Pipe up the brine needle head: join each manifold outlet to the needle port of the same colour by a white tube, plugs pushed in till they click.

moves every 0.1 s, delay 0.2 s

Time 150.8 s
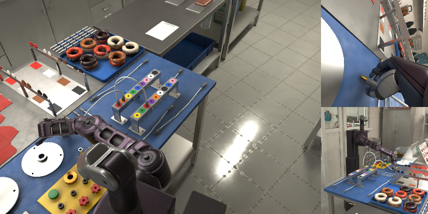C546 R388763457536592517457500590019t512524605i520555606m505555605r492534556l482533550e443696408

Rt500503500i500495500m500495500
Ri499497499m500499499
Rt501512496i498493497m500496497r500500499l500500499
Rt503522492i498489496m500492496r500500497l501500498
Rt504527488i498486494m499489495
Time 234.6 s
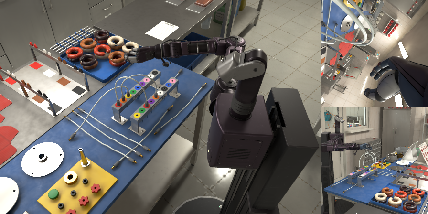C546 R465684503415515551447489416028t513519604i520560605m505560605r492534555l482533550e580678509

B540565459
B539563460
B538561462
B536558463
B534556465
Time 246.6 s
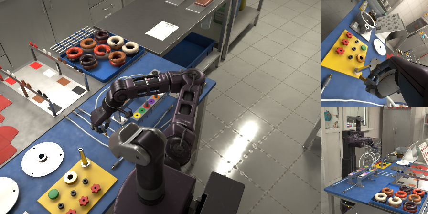C546 R445715428495598520414506449010t513527605i521549605m505550605r491536547l482535543e533671445

B474446447
B473445444
B474447446
B475450450
B479456457
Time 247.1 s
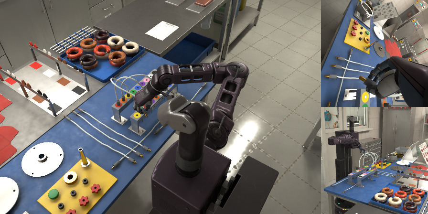C546 R488715454498598520406505465010t513527605i521549605m505550605r491536547l482535543e575671455

B484465465
R497500498500500500500 B489476475
B494488487
R496500498
hold
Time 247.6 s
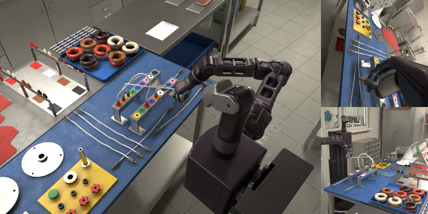C546 R525715469500598520402505479010t511527604i521548605m505551605r491536547l482535543e611671458

Rt508525489i496486493
hold
hold
hold
hold
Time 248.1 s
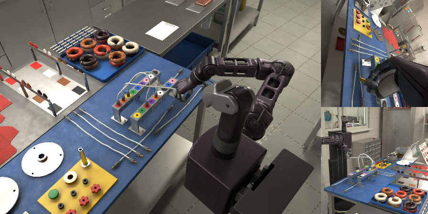C546 R526715469501598520402505479010t511527604i520548605m505551605r491536547l482535543e613671457

R499500498
R501501496500498501500
R502503493499495501500
R502501491500491502500
R499498491502487503500
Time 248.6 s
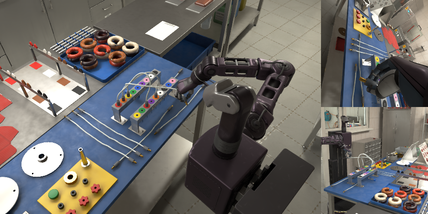C546 R526716469500598520402505479010t511527604i520548605m505551605r491536547l482535543e614671457

R492492492507483505500
R483487494511480507500
R470479498517478510500t508525490
R458474502520478513500
R448471503522479515500
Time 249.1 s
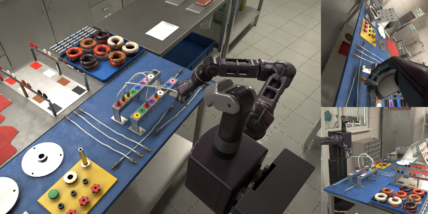C546 R524714465489596525410501457010t512527604i520548605m505551605r491536547l482535543e614671457

R444473502522481517500
R445477501521481519500e470488513
R449483501519482520500t504526489m500492496e473494511
R458495499518484521500e481501508
R466508497516486521500
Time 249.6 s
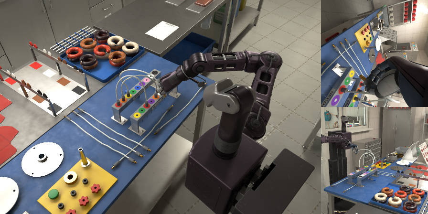C546 R500701467455576546429501429010t515526605i520549605m505549604r491536547l482535543e600665464

R477524495514488520500
R486534493512490519500
R493536493509493515500
R496531493507495511500t502526489m499493497
R497527494505496508500
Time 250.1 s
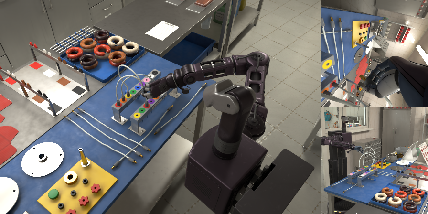C546 R484705466424544548447501415010t516526605i520549605m505549604r491536547l482535543e593670467

R496527495504496508500
R496529496504496507500
R496529498503497505500e494525500
R497525499502499503500e499531498
R498519501e508541493
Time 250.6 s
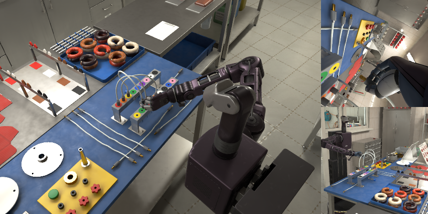C546 R482719464415527545453500412010t514526605i520549605m505549605r491536547l482535543e589676469

R498512500e521590471
R499506501e518577472
Re514564475
Re514564475
Rt502526489i497485494m500492496e514564475
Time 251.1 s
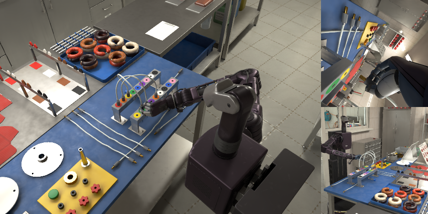C546 R481726465414524545454501411010t514526605i520549605m505549605r491536547l482535543e590689467

Re514564475
Re514564475
Re514564475
Re514564475
hold
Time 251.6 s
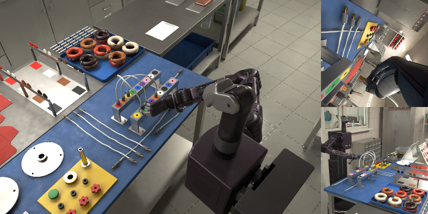C546 R481726465414524545454501411010t513527605i520548605m505550605r491536547l482535543e590689467

hold
hold
hold
R495502500
R490505503499500500500
R484509505
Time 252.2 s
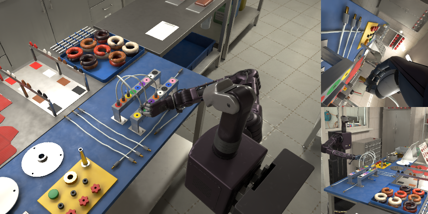C546 R480727465414524545454501411010t513527605i520548605m505550605r491536547l482535543e590690467

R482511507498500499500
R487513505
R493513502
R498512500
R499509499
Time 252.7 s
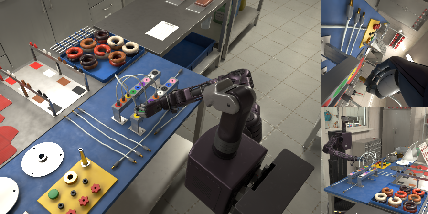C546 R474731467414526544454499411010t512527605i520548605m505550605r491536547l482535543e582691469

R500507499
R500505498
hold
R500501499
hold
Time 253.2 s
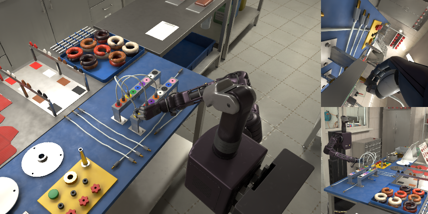C546 R474736468414526544454499411010t512527605i520548605m505550605r491536547l482535543e581693468

hold
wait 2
R500501500
Rt505525489
hold
hold
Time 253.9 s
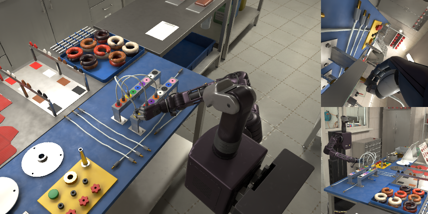C546 R474736468414526544454499411010t512527605i520548605m505550605r491536547l482535543e581694468

R500503500t506533483i496480490m499487493
R500505500t507535481i496479489m499485492
R500508500
R500509500
R499511501
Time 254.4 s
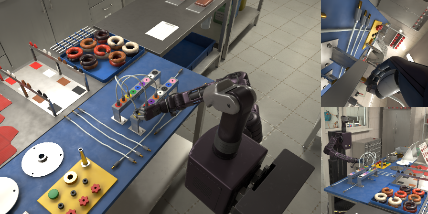C546 R474737468414526544454499411009t512527604i519549605m505550605r491536547l482535543e581694468

R499509501
hold
hold
hold
hold
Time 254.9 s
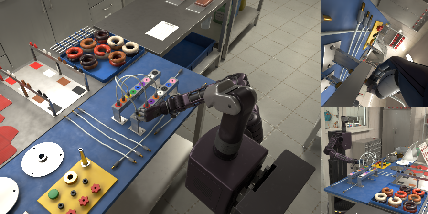C546 R474739468414525544454499411009t511528604i518549605m506550605r491536547l482535543e580695468

R499506501t505519493i500489496m499492497
R499505501t501500500i500499500m500499500
R499505500t500498500i499502500m500502500
R498504500t501496500i499504500m500504500
Rt501495500i500505500m500505500r500500501l500500501
Rt502497500i501505500m499505500r501497503l500499504
R500498498t501499500i502503500m499502500r500498505l500499503
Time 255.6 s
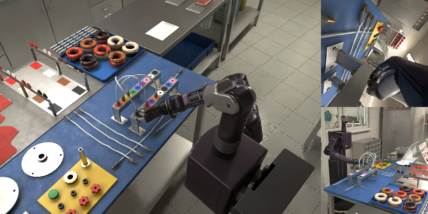C546 R474740468414526544454499411016t511524604i518553605m506553605r491536547l482535543e580696468

R500498498t501501500i502501500m499500500r500499503l501499505
R499496499r500500502
R499493499t501501500r500500502l501499503
R498486499501500501500
R498481499502500501500r500500502l500500501
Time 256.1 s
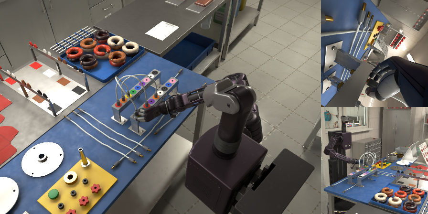C546 R474739468414526544454499411021t512523604i520556605m505556605r492534552l482533548e580695468

R497481500r500500502l500500501
R497487501501500501500
R497493500
Rr500500501
hold
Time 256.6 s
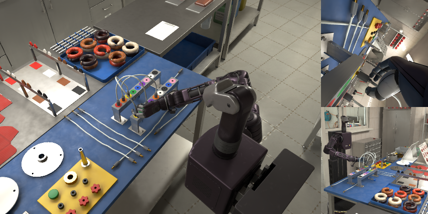C546 R473732469414524545454500411021t513523604i520556605m505556605r492533555l482533550e581692468

Rt500505500i500494500m500494500
hold
Ri500494500m500494500
Rt500504500i500494500m500494500
Rt500504500i500494500m500494500
Rt500504500i500494499m500494499
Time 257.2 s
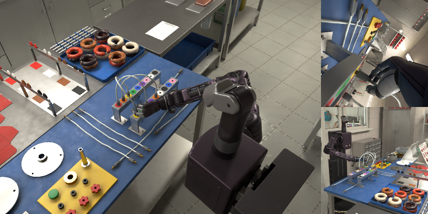C546 R472732469414524545454500411011t513527604i520550606m505550606r492533555l482533550e581692468

Rt500504500i500495499m500495499
Rt500505500i500499500m500495500
Rt500506500m500495500
Rt500503499i499497499m500497499
Rt501509497i498492498m499495497r500501499l500500499
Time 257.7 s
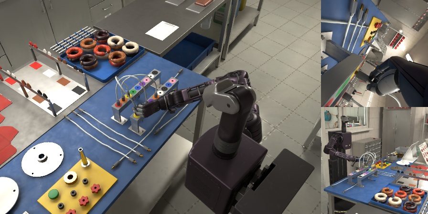C546 R472732468414524545454500411002t513531605i521546606m505544606r492533555l482533550e581692468

Rt501512496i498491497m499493496r500500498l500500498
Rr500500497l501500498
Rl501500498
Rt501513496r500500498l501500498
Ri498492497r500500498l500500498
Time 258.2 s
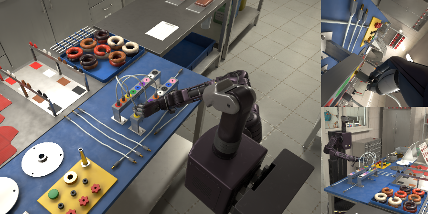C546 R472732468414524545454500411000t513531605i521545606m505542606r492534553l482533548e581692468

Rt501513496r500500498l500500498
Rt501514496m499493497r500500498l500500498
R500501499t501514495i497491497r500500498
R500504500t501515495r500501498l500501498
R500507500
R500510501t501517494i497490496m499492496r500501499
R501513502t502519493i497489496m499491495r500501499l500501499
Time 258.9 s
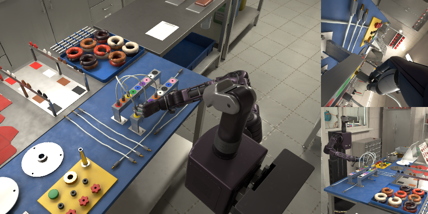C546 R472732468414523545454500411000t512531605i521545606m505542606r492534549l482533544e581693468

R501516502t503520492i497488495
R501518502t503522491i497487495m501490494
R501519503i498487495r499501499
R501519503
hold
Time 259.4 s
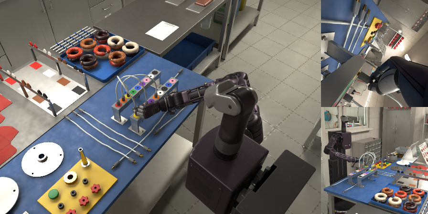C546 R472734468413521544455499411000t509532605i518546606m504541605r492535548l482535543e580694468

hold
Rr500501500
hold
Rt505520492m498491495
R500514503t504513495i499493497m499498497r500500501l500500501
R500511503t503498499i500506500m500510500r500497503l500499502
R501507502t503488500i501511499m499518500r500498507l501498506
R501501500t503485501i501515499m501518501r500499504l500499504
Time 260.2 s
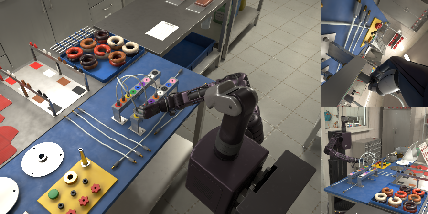C546 R472735468413521544454499411000t510532604i520545606m507541605r491536547l482535543e580695468

R500489497t503487500i500511498m499511500r500500503l500500502
R500487495t501495500i499506499m499504500r500500502l500500501
R500491496t500499500i499501500
R499494498r500500502l500500501
R500497499l500500501
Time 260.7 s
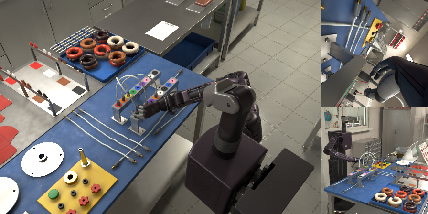C546 R473734469414524545454500411030t513518604i520561605m505560605r491534553l482533548e581693468

R501498498i500499500
R505496496l501500501
R509494493
R513491490499498499500
R514490486498495498500
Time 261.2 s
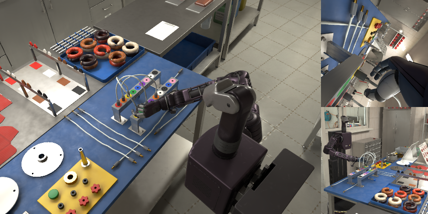C546 R473732468414524545454500411029t513518605i520560605m505560605r491534555l482533549e582693468

R510489482495490497500e498466506
R506491479492485495500
R500494479490481493500
R497497481491480491500
R496498485493484492500e477478503
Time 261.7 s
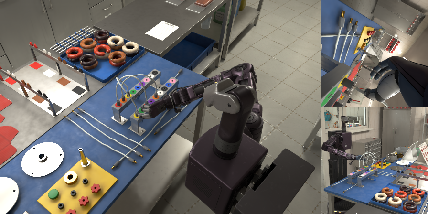C546 R479728461410529533464496407029t513519605i520560605m505560605r491534555l482533550e584682470

R497499489495489494500
hold
hold
hold
hold
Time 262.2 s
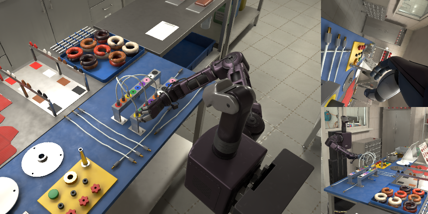C546 R478727454409541509485488402029t513519605i520560605m505560605r491534555l482533550e574672471

hold
hold
R499499498
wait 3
R500500498500499500500
R499500496
R497500492499496499500e497501500
